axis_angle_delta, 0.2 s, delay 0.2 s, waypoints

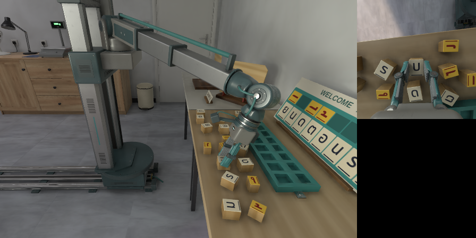R 541 -732 36, -34 2 -94, 8 100 0, 33. Base. Camera 372 -1203 421, 3 89 -46, 100 -3 1

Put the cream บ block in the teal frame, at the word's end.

position: 0.2 0.0 4.8; rotation: 0.00 -0.01 -1.00 2.5; gripper: 0.0
base: 0.0 0.0 0.0
